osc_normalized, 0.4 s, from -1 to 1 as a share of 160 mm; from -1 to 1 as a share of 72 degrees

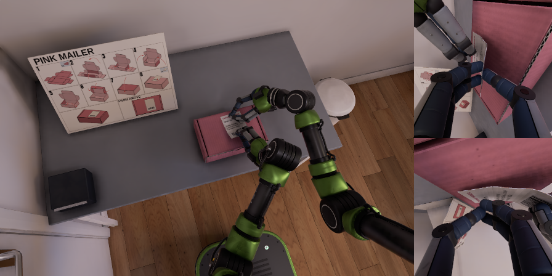R 645 -28 863, -2 80 -59, -99 6 11, 0, tips 0 -5 145, 12 4 146, -12 3 146. L 564 -30 870, 81 19 -55, -55 -4 -83, 0, tips 0 6 144, 12 -7 146, -12 -6 146. Base. Camera 269 222 1770, 32 -14 -94, -27 -96 5

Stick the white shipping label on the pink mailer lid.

[-0.019, -0.004, -0.087, 0.002, 0.002, 0.001, 1.00, 0.000, 0.000, 0.000, 0.000, 0.000, 0.000, 0.000, 0.000, 0.000, 0.003, 0.003, 0.003, 0.000, 0.000, 0.000, 1.00, 0.000, 0.059, 0.037, 0.000, -0.049, 0.025, 0.000, -0.050, 0.026, 0.000, 0.000, 0.000]
